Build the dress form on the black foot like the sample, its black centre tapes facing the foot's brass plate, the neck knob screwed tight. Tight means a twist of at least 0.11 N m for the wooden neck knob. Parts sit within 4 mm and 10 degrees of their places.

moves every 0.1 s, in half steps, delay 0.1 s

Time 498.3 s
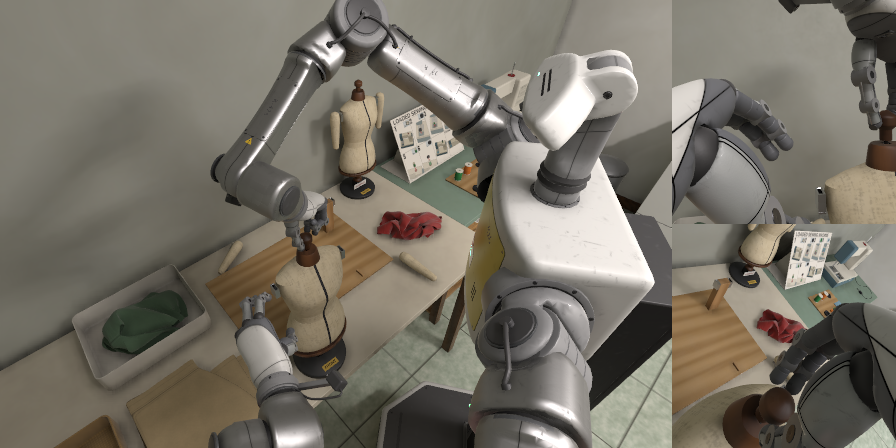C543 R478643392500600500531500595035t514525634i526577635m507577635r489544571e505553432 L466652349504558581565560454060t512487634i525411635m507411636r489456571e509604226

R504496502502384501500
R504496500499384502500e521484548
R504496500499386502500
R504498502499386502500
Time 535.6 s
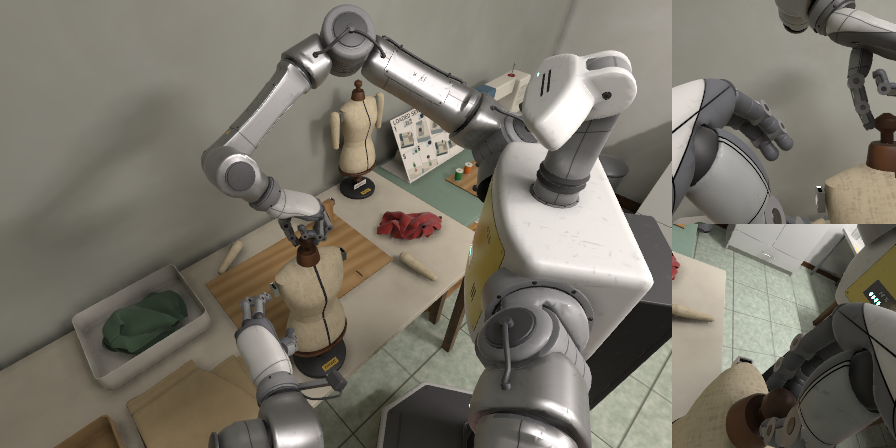C543 R477643392500600501597499522024t515530635i526569636m507571636r489544571e502562443 L466652349504559581565560454060t512487634i525411635m507411636r489456571e509604226

R504500502499516502500t503530490i498488496m499486495r500500497
R504498502499528502500t504537484i497483494m499482492r500500497
R504498502500552500500t504535485r500500497e507500529
R504498502500574500500t504535485m499481492r500500497
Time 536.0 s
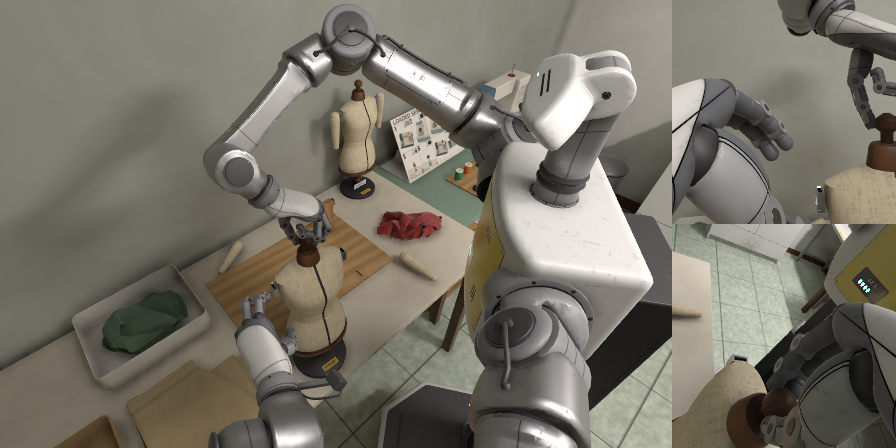C543 R477644392500600501599500510020t516533634i525568635m507570635r489544569e503562446 L466652349504558581565560454060t512487634i525411635m507411636r489456571e509604226

R504498505500584500500t504534486i498483494r500500497
R504498505497586501500t504534486r500501497
R504498502497588501500t504535485r500501497e535490560
R504498502499588502500t503534485r500501497
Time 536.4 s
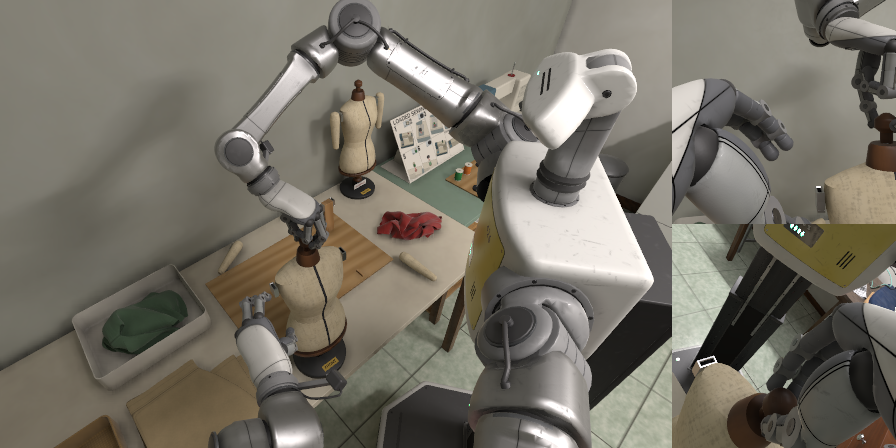C543 R477644392501600501590500456019t516533634i526567635m506570635r489544565e507561456 L466652350504559581565560454060t512487634i525411635m507411636r489456571e509604226

R504498502499588502500t503534485m500482492r500501497
R504498502499582502500t503534486
R503498504497554501500t503533486r500501499
Rt503533486r500501499
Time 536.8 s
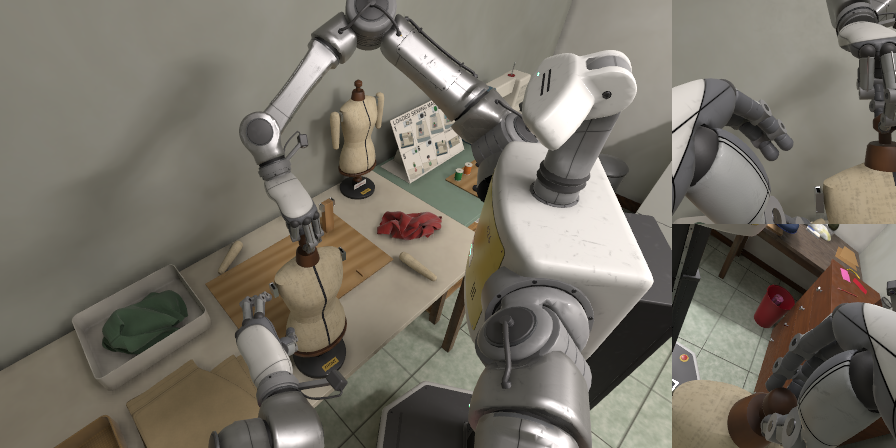C543 R478644392501600501549500413019t516533634i526567635m506570635r489545561e516557468 L466652349504558581565560454060t512487634i525411635m507411636r489456571e510604225

Rt503533486i497485494
Rt503532487
Rt503532487
Rt503532487m500483493
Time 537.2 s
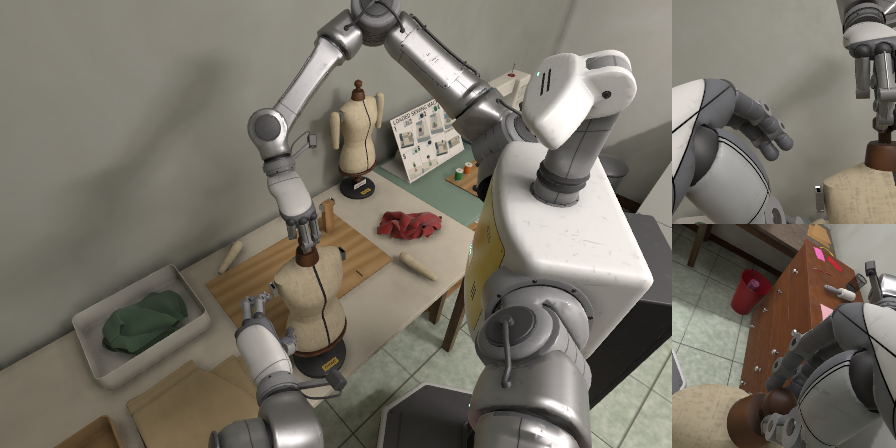C543 R477644392501600500540499408019t516533634i527567635m506570635r489546560e518556470 L466652350504559581565560454060t512487634i525411635m507411636r489456571e509604226

R505498503500502500500t503532487i496486495
R506498501500512500500t503532487
R507498499500526500500t503532487
R507498499502548501500t503532487
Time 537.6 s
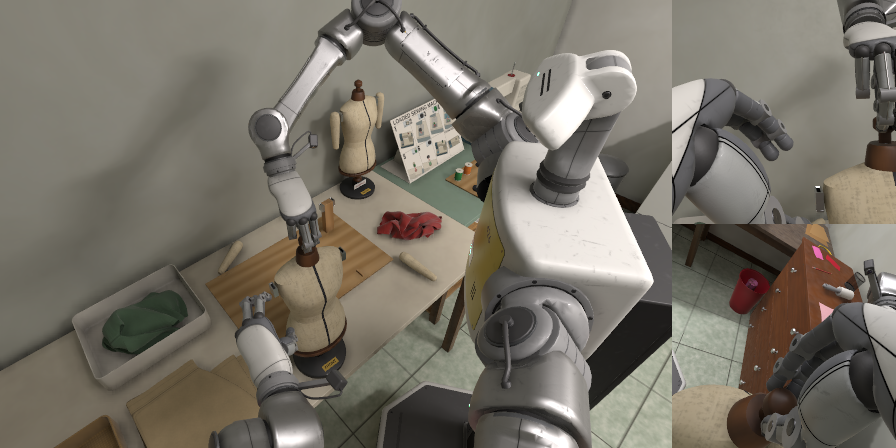C543 R478644392501600500537499407020t516533634i526567635m507570635r489546560e519556470 L466652350504559581565560454060t512487634i525411635m507411636r489456571e510604226

R506498501500566500500t502532487e538468514
R506498501499576502500t502532487
R504498502499578502500t502532487
R504498500500572500500t502532487
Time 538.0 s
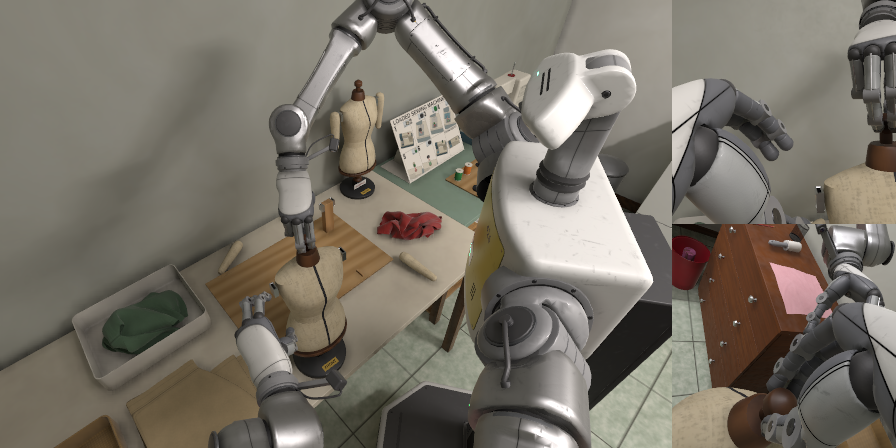C543 R478644392501600500496500400020t516533634i525567635m507570635r489546560e526550473 L466652350504558581565560454060t512487634i525411635m507411636r489456571e510604226

R502498501500562500500t502532487
R502498501502552501500t502532487
R502498501501542503500t502532487m499482492
R504498502501526503500t502532487
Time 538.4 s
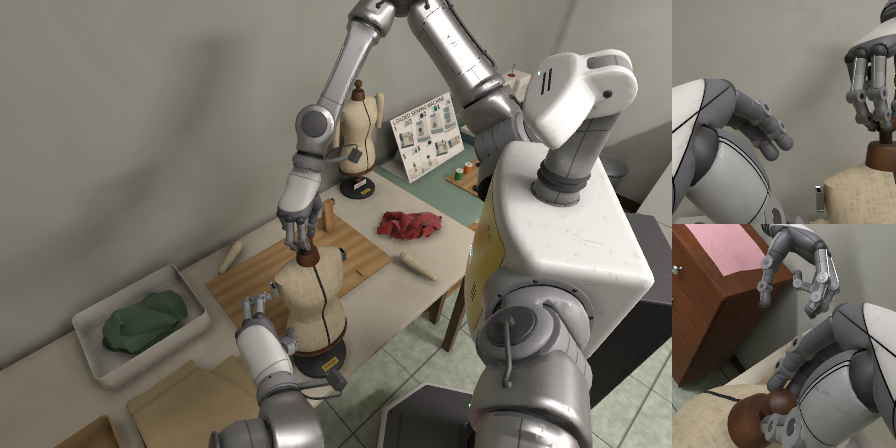C543 R478644392501600500453500412020t516533634i525567635m507570636r489546560e532542470 L466652350504558581565560454060t512487634i525411635m507411636r489456571e509604226

Rt502532487i498486495
R503500504500502500500t502531487
Rt502531487
Rt502531488
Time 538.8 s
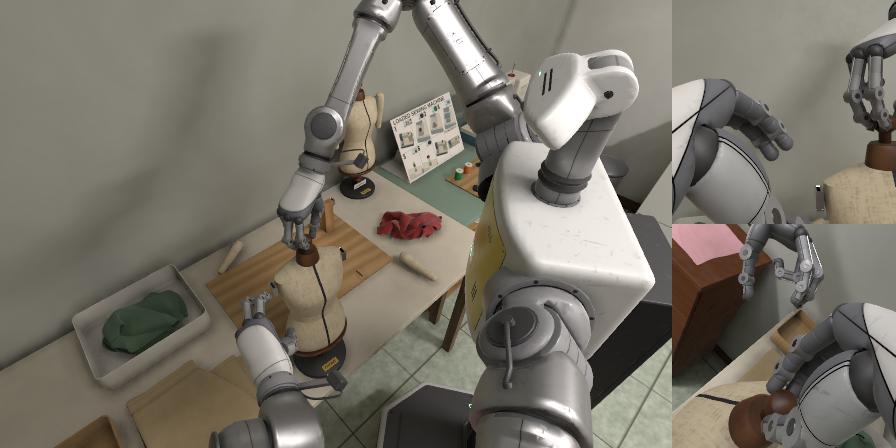C543 R478644392500600500444500417019t516533634i526565635m507571636r489546560e533540468 L466652349504559581565560454060t512487634i525411635m507411636r489456571e509604226

Rt502531488
Rt501524492i498491497m500486494
R504500502500494500500t500508498i499497499m500495498
R504500502500484500500t500499500i500501500m499500500
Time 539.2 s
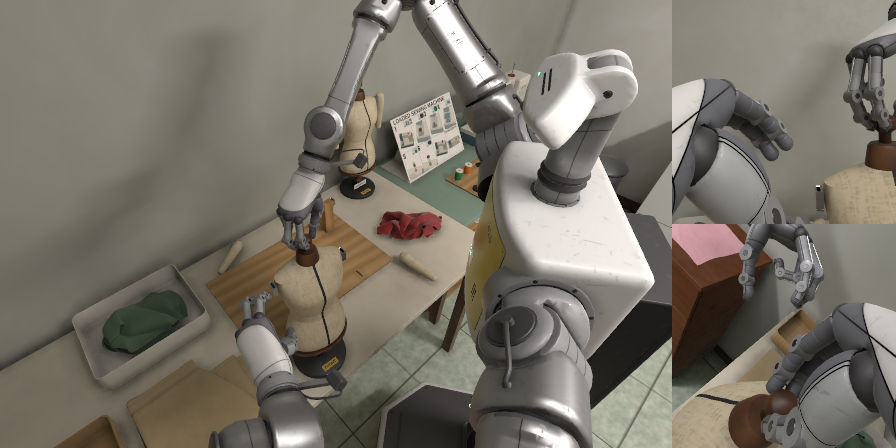C543 R478644392500600500444500417019t516533634i526566635m507571636r489546560e533540468 L466652349504558581565560454060t512487634i525411635m507411636r489456571e509604226

R504500502500456500500m499500500
R503500504500430500500i500501500m500501500
R500500504498414499500t500500499
R500500504498410499500t500498500i500503500m500503500
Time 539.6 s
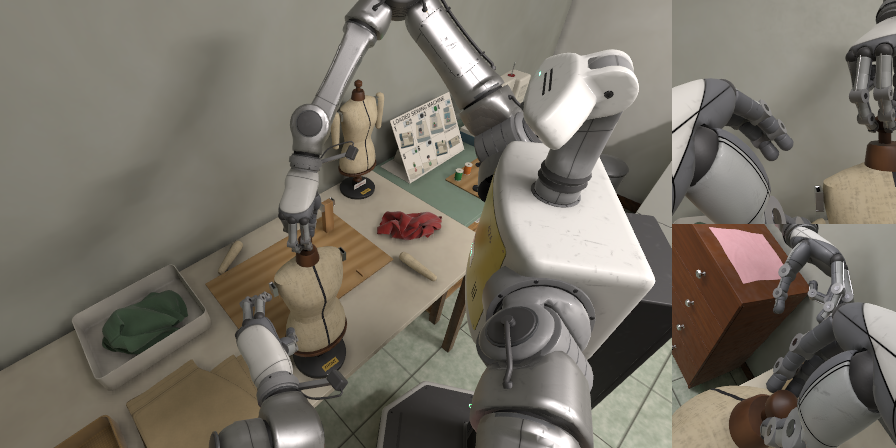C543 R478644392500600500477500403023t515531634i526567635m506573636r489546560e530545471 L466652350504559581565560454060t512487634i525411635m507411636r489456571e509604226

R501500503500408500500t499493500i500507500m500506499r500499503
R504498502500416500500t499493500i500509500r500499506
R504498500501444498500t499496500m500502500r500499506
Ri500502500m500499500r500499506
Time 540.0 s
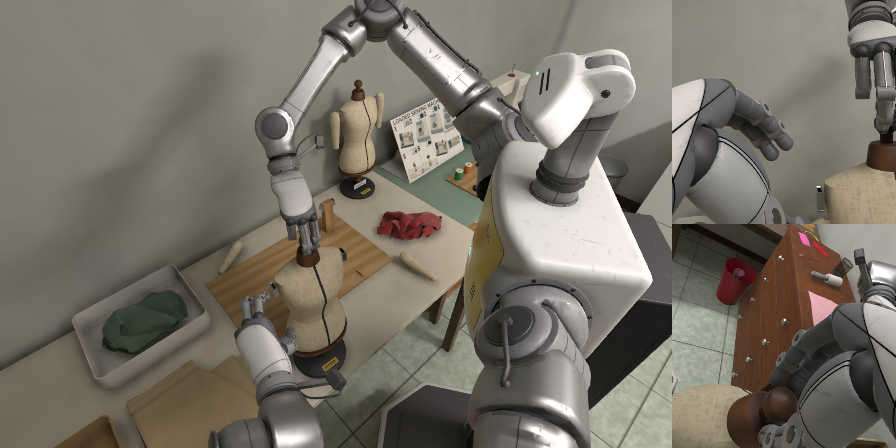C543 R478644392500600500536500407037t514524634i526576635m506578635r489545564e520555471 L466652350504559581565560454060t512487634i525411635m507411636r489456571e510604226

Rt500501500r500499505
Rr500499504
L504498505
hold
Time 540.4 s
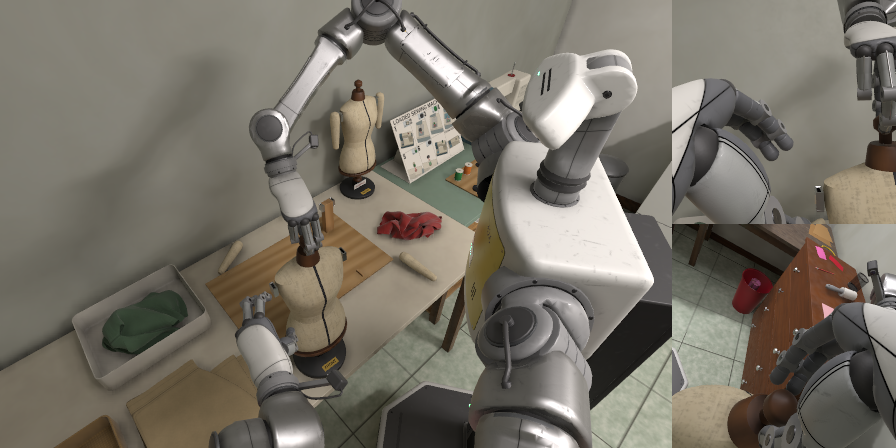C543 R478644392500600500540500408036t514524634i526576635m506577635r489544571e518556469 L466652350504559581565560454060t512487634i525411635m507411636r489456571e510604226

Rt500503500i500498500m500497500
Rt501506500i500494500m500493500
R504498502499502502500t501509500i500491500m500491500
Rt501509500i500491500m500495500
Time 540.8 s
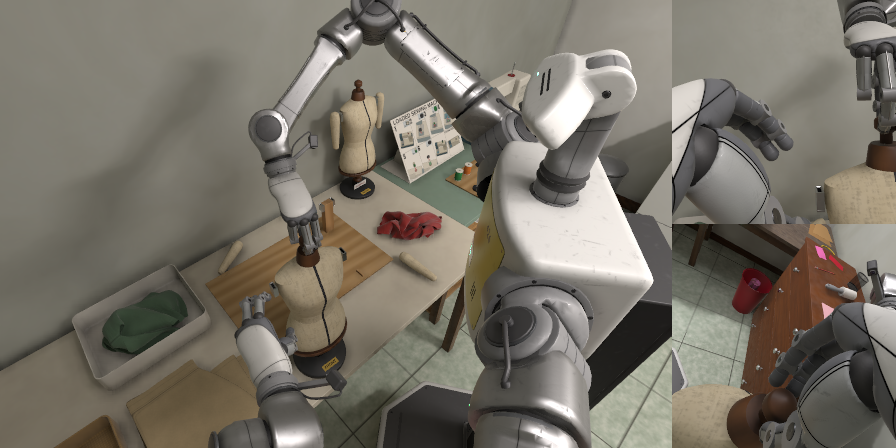C543 R478644392501600501540500408027t515529634i526572635m506572635r489544571e518556469 L466652349504558581565560454060t512487634i525411635m507411636r489456571e509604226

R505498503500504500500t500498500i500496500m501500500
R504498502500504500500t500506498i499499499m500496498
R504500502500506500500t502520493i498493497m500489495r500500498
R504498502498508499500t504533487i497487495m499484493r500500497
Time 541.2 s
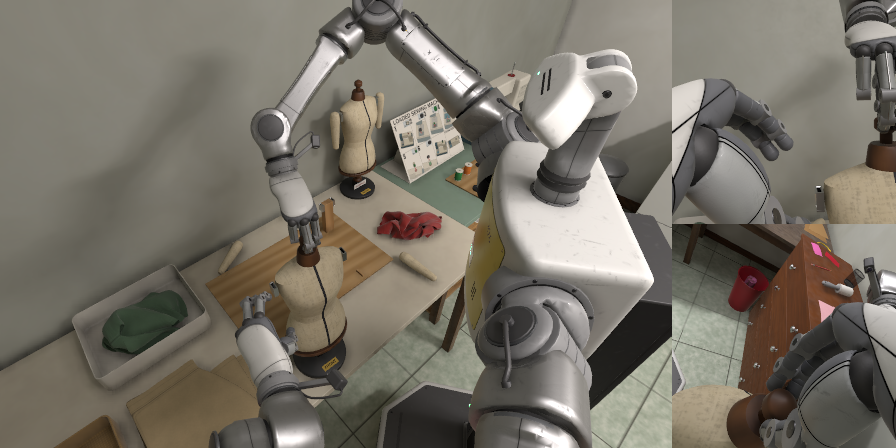C543 R478644392500600500537500407023t515530634i526568635m507570635r489544571e519555470 L466652350504559581565560454060t512487634i525411635m507411636r489456571e509604226

R504498502498516499500t504535486i498484495m499482493r500500497
R504498502500528500500t504534486m499482492r500500497
R504498502500534500500t503533486r500500497
R504498500499534502500t503533486r500500497
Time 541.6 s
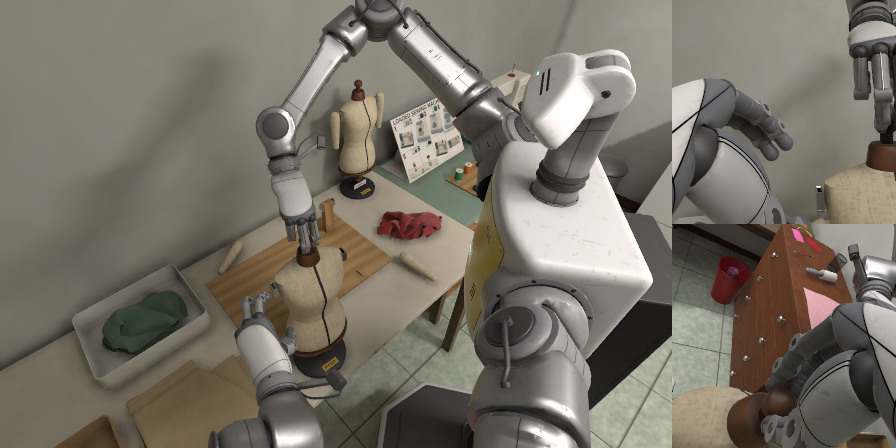C543 R478644392501600500524500403019t516532633i527566635m506570635r489544567e520555471 L466652350504559581565560454060t512487634i525411635m507411636r489456571e509604226

R504498502499524502500t503533486r500501497
R504498502500512500500t503533486i496487495r500501497
Rt503533486m499481492r500501497
R502500501500502500500t503533486
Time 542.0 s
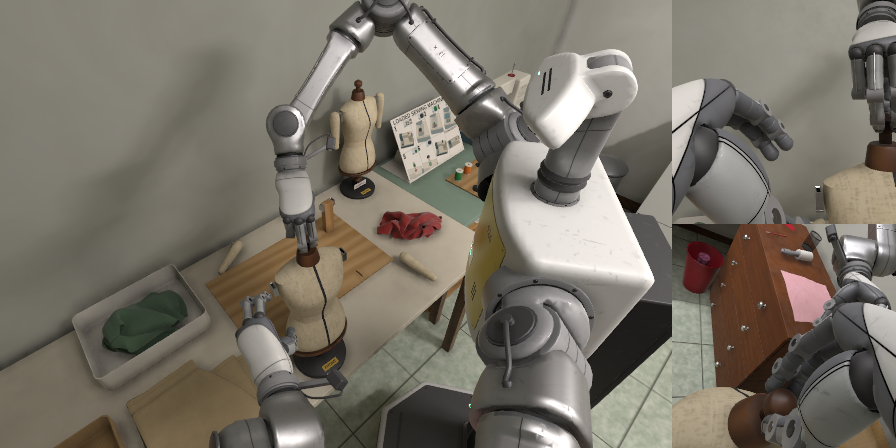C543 R478644392501600500511500401019t516533633i526566635m507570635r489545563e523553473 L466652350504559581565560454060t512487634i525411635m507411636r489456571e509604226

Rt503533487r500501498
Rt503533487
Rt503532487r500501499
R504500502500512500500t503532486
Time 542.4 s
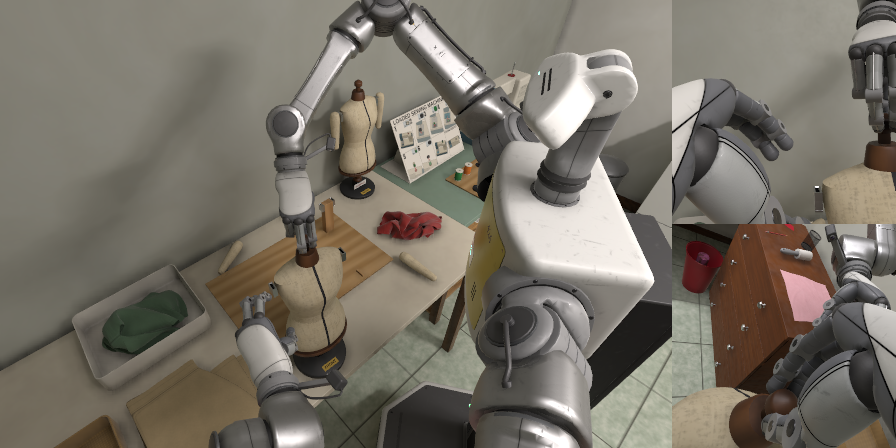C543 R478644392501600500511500401019t516533633i525566635m506571635r489546560e523553473 L466652350504559581565560454060t512487634i525411635m507411636r489456571e509604226

R504500502500530500500t503532486m500480491
R504498502500534500500t503532487
R504498502t503532487
R501500503499508502500t502532487
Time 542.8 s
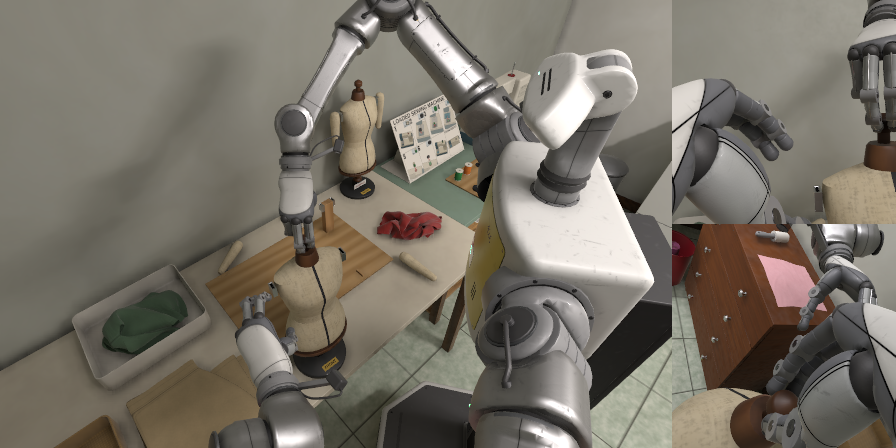C543 R478644392501600500494500400017t516534633i525564634m507571636r489546560e526551474 L466652350504558581565560454060t512487634i525411635m507411636r489456571e509604226

Rt502531487i499491497
Rt502531487
R504500502t502531487
R504500500500520500500t502531487i498492497
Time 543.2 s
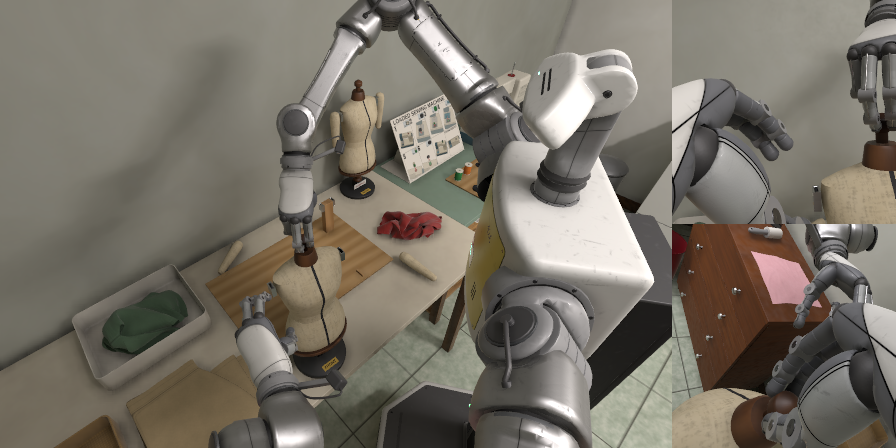C543 R478644392500600499492499400016t516534633i525562634m507571636r489546560e527550474 L466652350504559581565560454060t512487634i525411635m507411636r489456571e509604226

R504500500500558500500t502531487i498493497
R504500500500566500500t502530487
R505500503500540500500t501530487i499495498m499475489
R503500504t501517492i499492497m499487495
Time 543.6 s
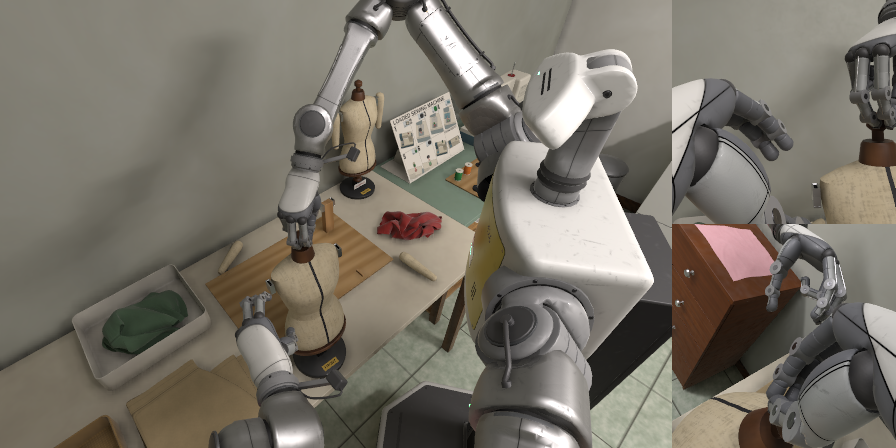C543 R479644391501600499459500409000t519552627i524561633m506556630r489546560e531544472 L467652349504558581565560454060t512487634i525411635m507411636r489456571e509604226

Rt500511496i499490497m500495499
Rt499508498i499491498m500497500
Rt499504500i499493499m500498501
Rt498499501i499494499m500499501
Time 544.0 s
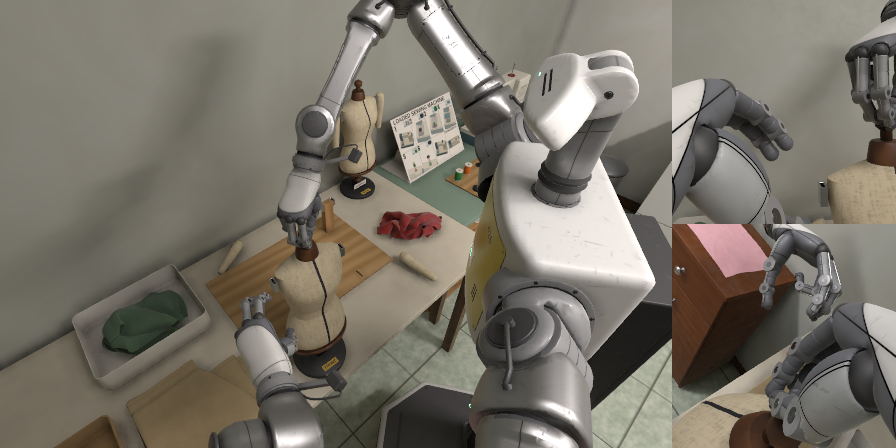C543 R478643391500600499459500409000t519552629i525561634m507556631r489546560e531544472 L466652349504559581565560454060t512487634i525411635m507411636r489456571e509604226

Rt498497502i499495499m500500501
Rt498495502i499496499m500501501
Rt498491503i500500499m500505502
Rt498491503i500501500m500506502r500500501
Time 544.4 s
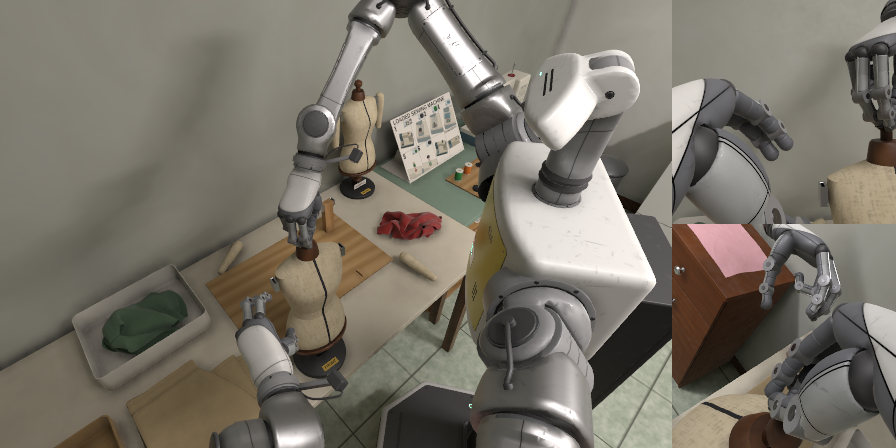C543 R478643391500600499459500409000t519551630i525561635m506557633r489546560e531544471 L466652349504558581565560454060t512487634i525411635m507411636r489456571e509604226

R504502500t497488503i500504500m500508501r500499503
R510502494t496479504i501511501m500513501r500499506
R514502492t495470504i500518501m500519501r500499506
R513502493t495471503i500517500m500517500r500499506
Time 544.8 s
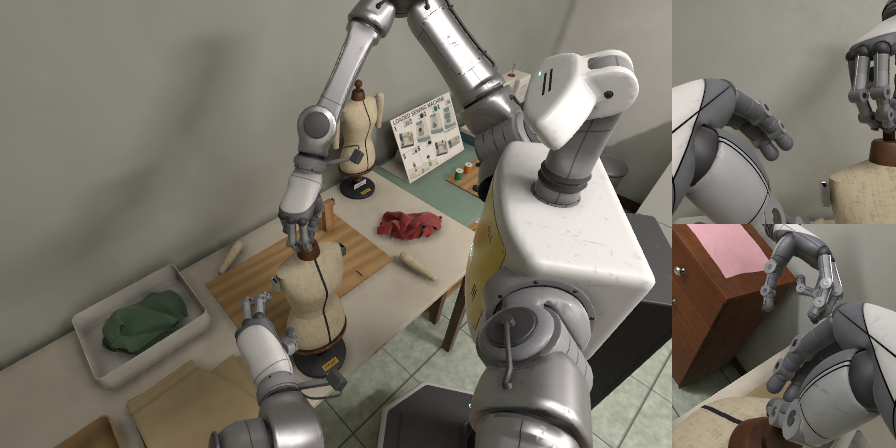C543 R479643390500600499459500409011t518543632i526570636m507570635r489545565e531543471 L466652350504559581565560454060t512487634i525411635m507411636r489456571e509604226

R508500498t496474501m500510500r500499505
R506498501t497482500r500499504
Rt499497500r500499502
Rt501504500
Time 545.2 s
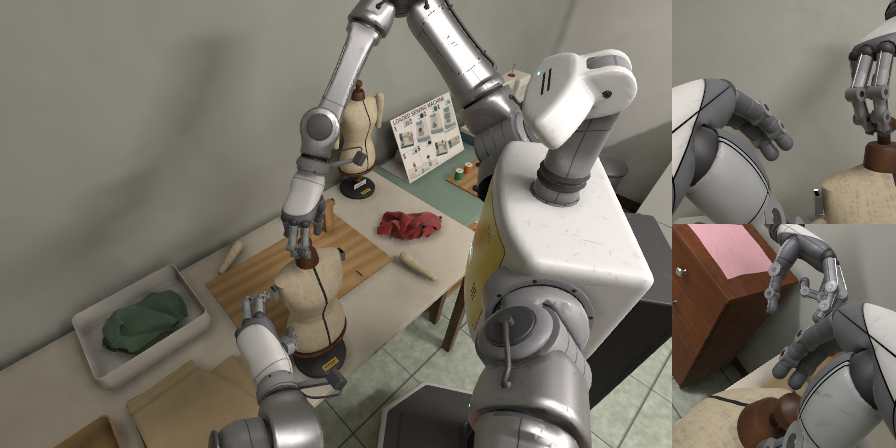C543 R480644389500600499459500409055t512512634i526584635m507584635r489544571e531543470 L466652350504559581565560454060t512487634i525411635m507411636r489456571e509604226

R505498503
R504498505
R502498508500494500500
R500498512500484500500
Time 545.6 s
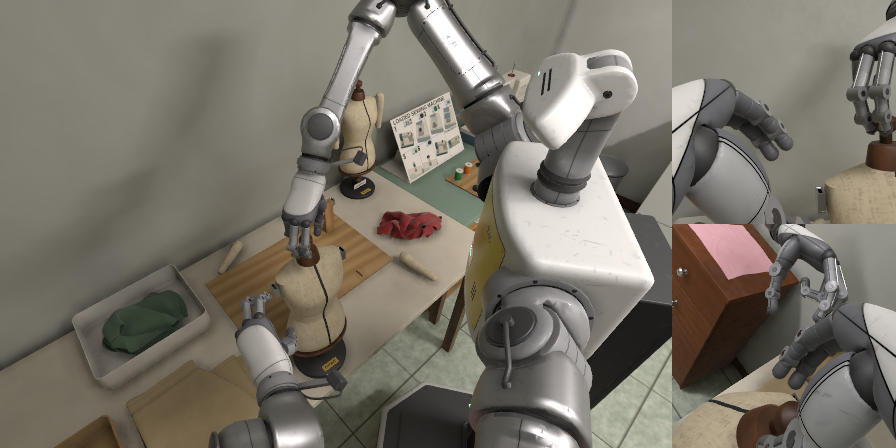C543 R481644390500600499459500409050t513517634i526584635m507584635r489543571e531543470 L466652349504558581565560454060t512487634i525411635m507411636r489456571e509604226

R496498511500472500500
R494500511500466500500
R493500508500462500500
R494500506500462500500
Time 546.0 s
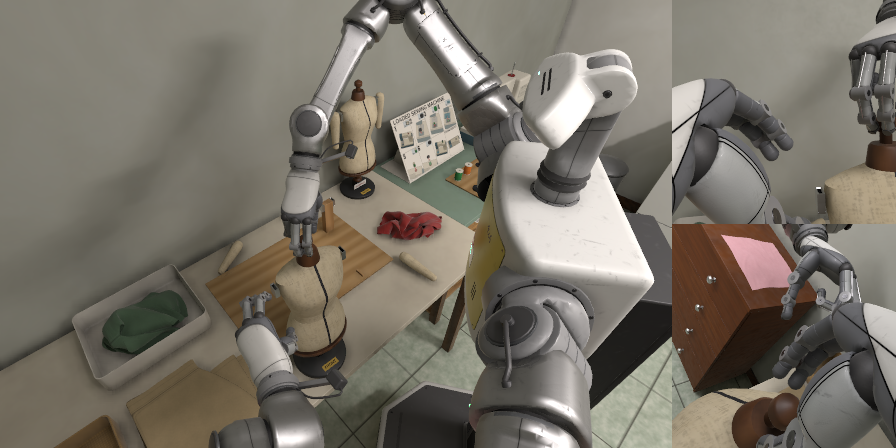C543 R479644391500600500478500402050t513517634i526584635m507584635r489543571e529547473 L466652350504559581565560454060t512487634i525411635m507411636r489456571e509604226

R495498504500452500500
R500498504500442500500
R503498504500454500500
R503500504500478500500
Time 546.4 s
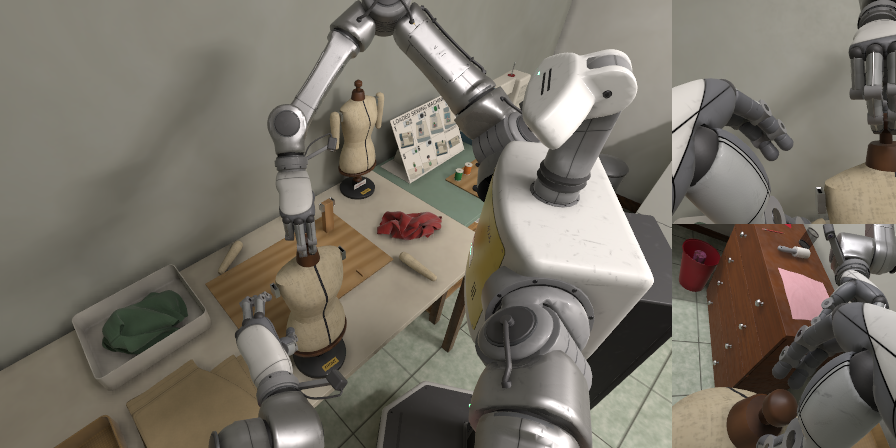C543 R478644392500600500514500401050t513517634i526584635m507584635r489543571e524553473 L466652350504559581565560454060t512487634i525411635m507411636r489456571e510604226

hold
hold
hold
hold
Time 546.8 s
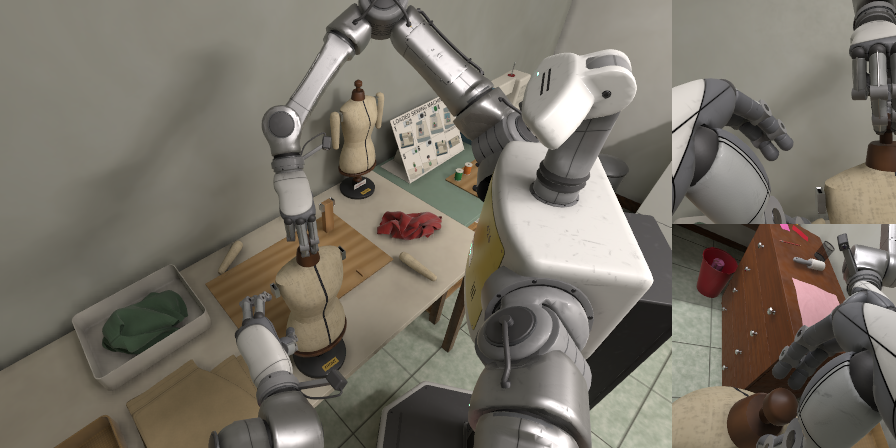C543 R478644392500600500519500402050t513517634i526584635m507584635r489543571e522554473 L466652350504559581565560454060t512487634i525411635m507411636r489456571e509604226

Rt500502500i500498500m500498500
R502500501500502500500t501505500i500494500m500494500
Rt501508500i500491500m500491500
R504498500500504500500t502510500i500490500m500490500
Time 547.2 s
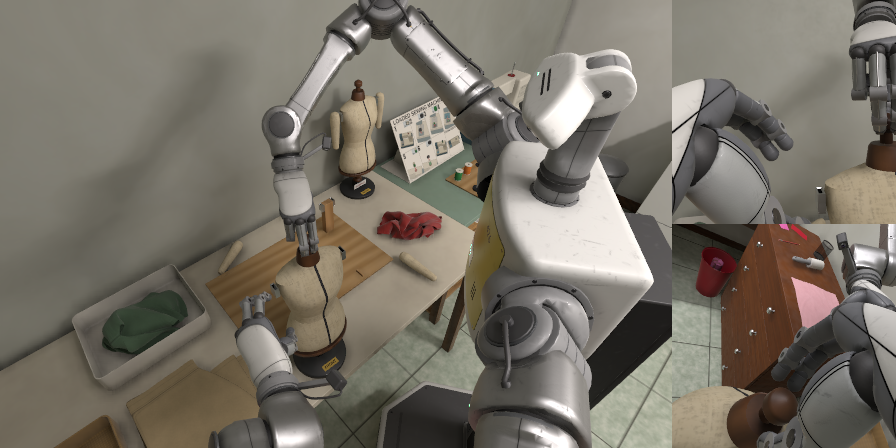C543 R478644392500600500518500402042t514521634i526579635m507579635r489543571e522554473 L466652350504559581565560454060t512487634i525411635m507411636r489456571e509604226

R504498502500504500500t502510500i500490500m500490500
R504498502500506500500t501509500i500490500m500495500
R504498502500506500500t501505501i500495500
R504498502500510500500t500504499m500496498
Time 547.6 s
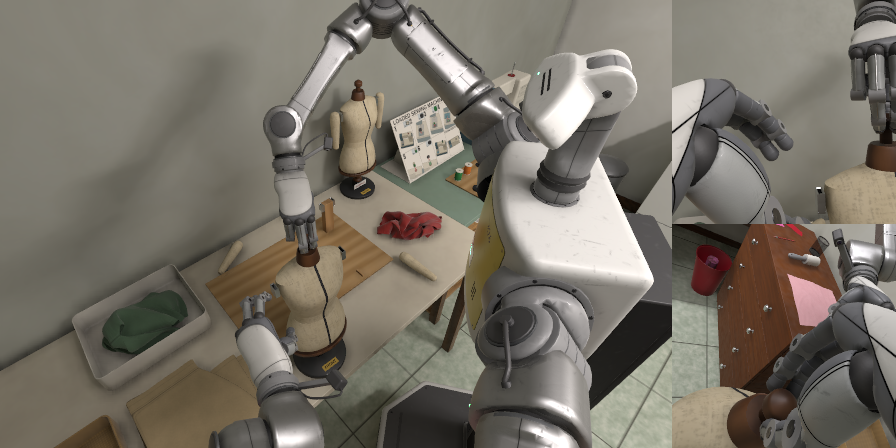C543 R478644392501600500515500401023t515530634i526568636m507571636r489543571e522554473 L466652350504559581565560454060t512487634i525411635m507411636r489456571e509604226

R504498502500524500500t501517494i498493497m500490496r500500497
R504500502499538502500t502525491i498488496m499486495
R504498500499540502500t502524492i498489496r500500497
R504498502500534500500t502526491i498487496m499484494r500500497
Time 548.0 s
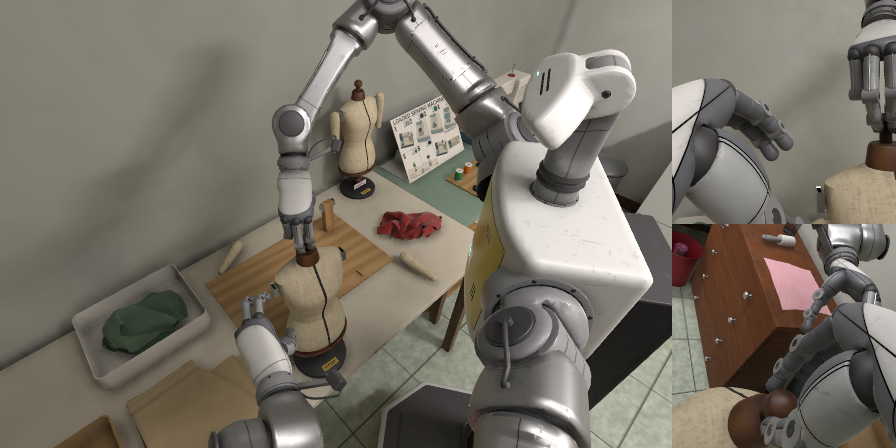C543 R478644392501600500496500400020t515531634i526566635m506570635r489543569e525552474 L466652350504558581565560454060t512487634i525411635m507411636r489456571e509604226

R504498502500520500500t503529489i498487495m500482492r500500497
Rt503532487i497486495m500481492r500500497
Rt504534486m499480491r500501497
Rt503534486r500501497
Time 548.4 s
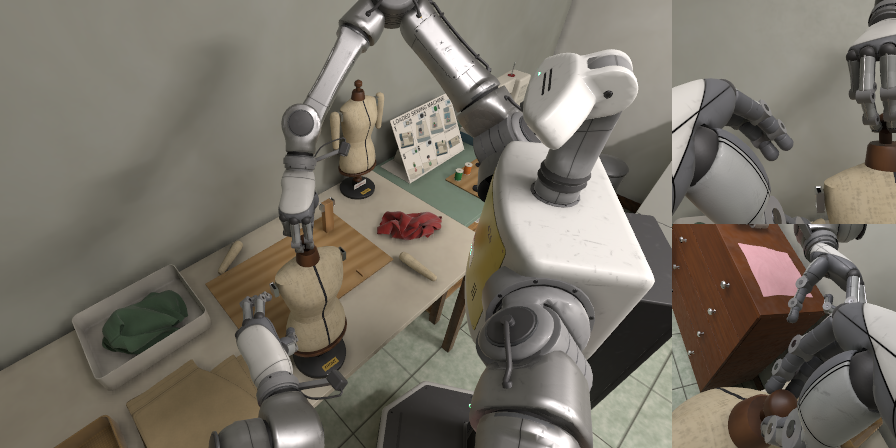C543 R478644392501600500484500401019t516532634i526565635m507570636r489544565e528549474 L466652350504558581565560454060t512487634i525411635m507411636r489456571e509604226

Rt503534486i497486494r500501497
Rt502526491i498489496m500484494 L504498497
Rt501509498i499496499m500495498r500500501 L498500478496494495500
Rt500499500i500501500m501500500 L494502453493486492500
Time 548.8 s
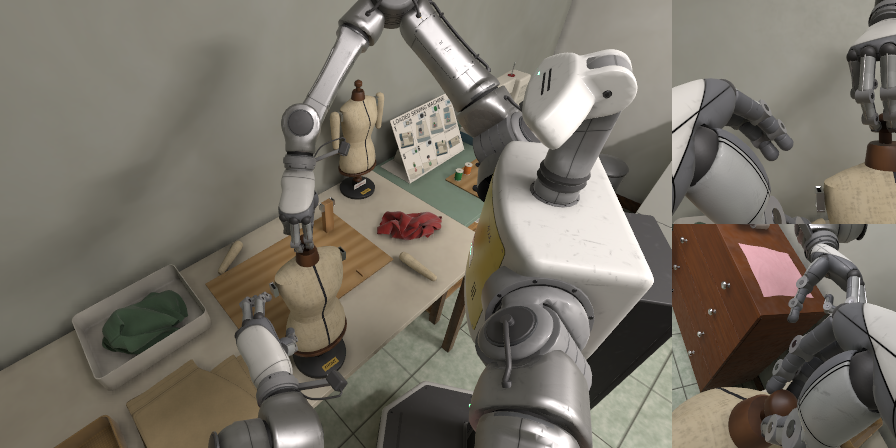C543 R478644392500600500485500401019t516532634i526565635m506570636r489545562e528549474 L466652349504559581566560454060t512487634i525411635m507411636r489456571e510604225

Rm500501500 L490506426489480487500
R504494502i500501500 L486508408488476484500
R504474502t500500499i500501500m500501500 L483506402486472483500
R504450502t500498500i500503500m500503500 L482508399485470482500
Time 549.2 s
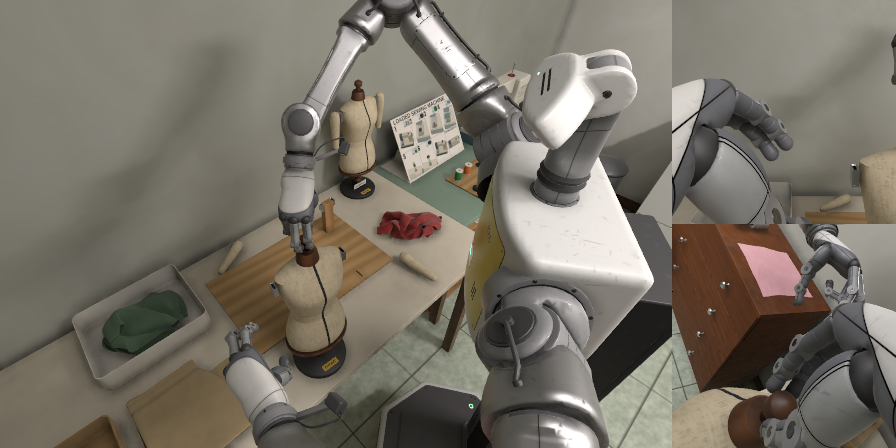C543 R478643392501600500484500401023t515530634i526567635m506572636r489545563e528549474 L463654332498564577577549460060t512487634i525411635m507411636r489456571e520594222

R508432507499496502500t499494500i500508500m500506499r500499503 L486510401486472481500
R515430515499490502500t499492500i500511500m500508499r500499505 L488516402486472481500
R528458529498480504500t498490500i500512500m500509499r500499506 L494526408483470481500
R537494541497470505500i500509500m500506500 L499534410483470481500
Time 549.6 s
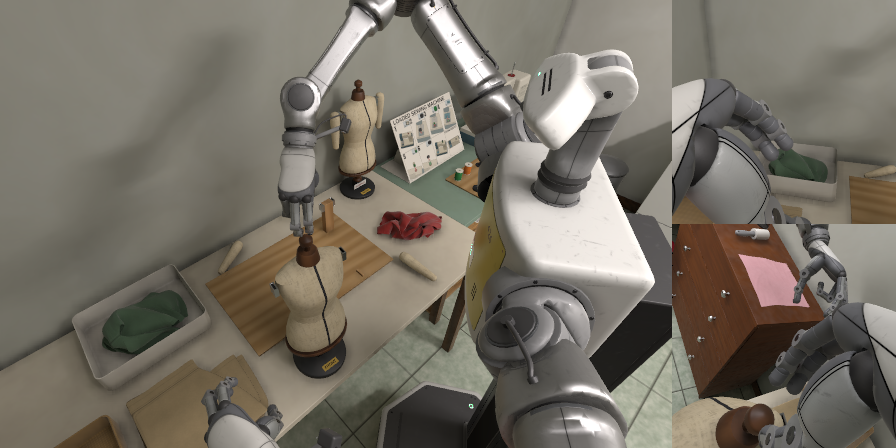C543 R480630393499600499489499401039t514523634i526577635m506579635r489543567e534544474 L459657311493572569590535473060t512487634i525411635m507411636r489456571e534583220

R542522548496464507500r500500503e508550559 L506544419483470481500
R543532551496462507500t500499500 L510552423483470481500
R544536549495462504500 L518560430484470480500
R546536546497462505500 L524568431484470480500
